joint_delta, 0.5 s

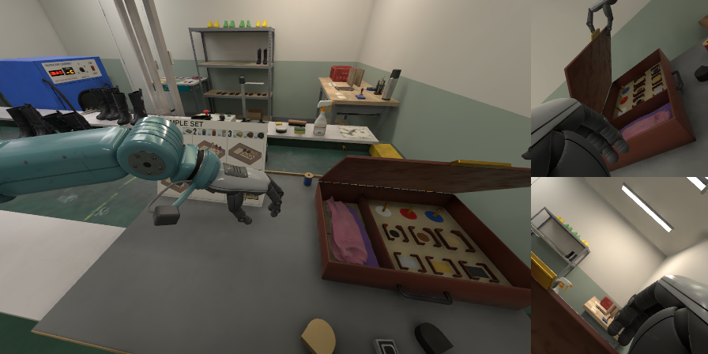R joints 116 116 -86 126 73 -35 21, 433 -502 311, 66 -4 -75, 75 -4 66, 30, tips 15 22 125, 21 67 125, 4 67 125. L joints 104 43 -86 123 90 -45 11, 408 11 205, 6 -21 -98, -28 94 -22, 39, tips 15 -20 124, 21 -74 125, 4 -74 125. Torso joints 290. Base. Head 0 37. Camera 161 0 489, 80 0 -60, 0 -100 0

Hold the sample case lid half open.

R488599452536609597349495t500505499i500500500m500500500 L464488502524389578584500t500500500i499500500m500500500 T498 E500500
